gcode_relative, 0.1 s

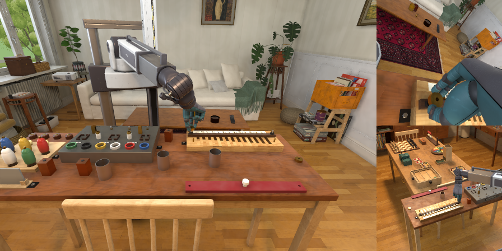R 624 214 76, 1 1 -100, -65 76 0, 20, tips 15 29 122, 24 62 123, 6 65 122, -8 28 65, -17 31 57. Base. Camera 1284 -46 426, -84 31 -44, 34 94 2

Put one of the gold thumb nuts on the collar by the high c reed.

G91 G1 X0.4 Y-0.1 Z-0.5 A0.0 B0.0 C0.0 S5.0
M100 (thumb) 0.4 2.7 -1.4
M100 (index) -0.1 -1.5 -0.3
M100 (middle) 0.1 -1.0 -0.5
